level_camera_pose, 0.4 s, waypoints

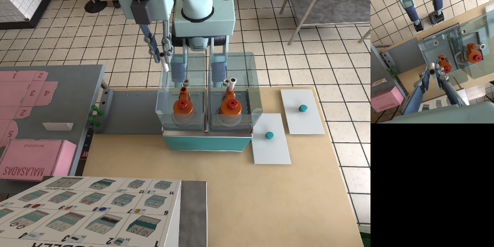R -92 361 375, 1 100 0, 99 -1 -16, 18. Base. Camera 780, -7 91 41, 100 7 0
R477590344501600500599499484018 B500500500

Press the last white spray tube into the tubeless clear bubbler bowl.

R487604340501600500600499494000
